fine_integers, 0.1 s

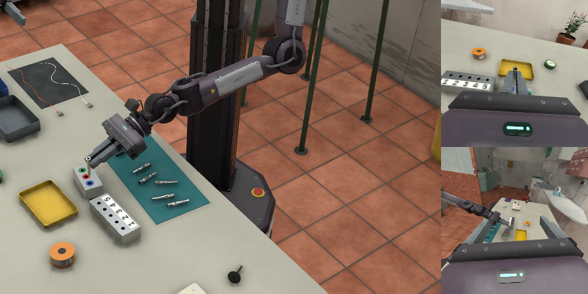R 490 -400 343, 52 84 -17, 85 -49 20, 110. L 619 -132 97, 73 -57 -36, -59 -81 8, 7. Camera 1813 402 1214, -76 -15 -63, -24 97 6
48996,-40006,34297,-16999,-11882,-16090,11000,61945,-13224,9739,22049,-6480,14607,686

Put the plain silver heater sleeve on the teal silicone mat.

49009,-40010,34289,-17003,-11893,-16096,11000,61745,-13104,10167,22031,-5299,13167,460
